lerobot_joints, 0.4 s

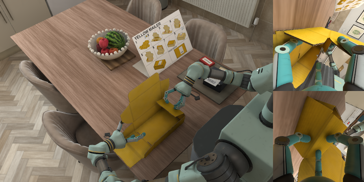R joints 37 34 -42 97 -114 82 102, 473 -61 86, 0 80 -61, -1 61 80, 48, tips 0 -32 133, 27 15 132, -28 16 133. L joints 43 43 -57 63 -66 85 -75, 512 178 68, 0 -96 -29, 79 -18 59, 108, tips 0 65 147, 48 -29 148, -56 -32 147. Torso joints 360. Base. Camera -47 526 1127, 54 -38 -75, -66 -75 -9
{"right_j1.pos": 36.6, "right_j2.pos": 34.2, "right_j3.pos": -41.6, "right_j4.pos": 97.3, "right_j5.pos": -113.5, "right_j6.pos": 82.3, "right_j7.pos": 102.3, "right_grip.pos": 33, "right_thumb_x.pos": 0.0, "right_thumb_y.pos": -31.8, "right_thumb_z.pos": 133.1, "right_index_x.pos": 27.2, "right_index_y.pos": 15.1, "right_index_z.pos": 132.0, "right_middle_x.pos": -28.2, "right_middle_y.pos": 16.0, "right_middle_z.pos": 132.7, "left_j1.pos": 43.4, "left_j2.pos": 42.6, "left_j3.pos": -56.7, "left_j4.pos": 63.0, "left_j5.pos": -66.2, "left_j6.pos": 85.1, "left_j7.pos": -74.5, "left_grip.pos": 76, "left_thumb_x.pos": 0.0, "left_thumb_y.pos": 64.9, "left_thumb_z.pos": 146.6, "left_index_x.pos": 48.3, "left_index_y.pos": -28.8, "left_index_z.pos": 148.3, "left_middle_x.pos": -55.8, "left_middle_y.pos": -32.3, "left_middle_z.pos": 146.7, "t1.pos": 359.8, "forward.pos": 0.0, "left.pos": 0.0, "turn_left.pos": 0.0}

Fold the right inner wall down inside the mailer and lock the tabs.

{"right_j1.pos": 41.6, "right_j2.pos": 33.6, "right_j3.pos": -47.2, "right_j4.pos": 99.2, "right_j5.pos": -121.3, "right_j6.pos": 85.7, "right_j7.pos": 108.9, "right_grip.pos": 32, "right_thumb_x.pos": 0.0, "right_thumb_y.pos": -31.0, "right_thumb_z.pos": 133.1, "right_index_x.pos": 26.9, "right_index_y.pos": 16.0, "right_index_z.pos": 132.9, "right_middle_x.pos": -27.3, "right_middle_y.pos": 15.8, "right_middle_z.pos": 132.6, "left_j1.pos": 43.2, "left_j2.pos": 41.1, "left_j3.pos": -56.9, "left_j4.pos": 60.0, "left_j5.pos": -66.0, "left_j6.pos": 87.1, "left_j7.pos": -78.1, "left_grip.pos": 90, "left_thumb_x.pos": 0.0, "left_thumb_y.pos": 64.0, "left_thumb_z.pos": 146.1, "left_index_x.pos": 80.4, "left_index_y.pos": -38.4, "left_index_z.pos": 138.8, "left_middle_x.pos": -56.0, "left_middle_y.pos": -32.5, "left_middle_z.pos": 146.6, "t1.pos": 359.4, "forward.pos": 0.1, "left.pos": 0.0, "turn_left.pos": 0.0}
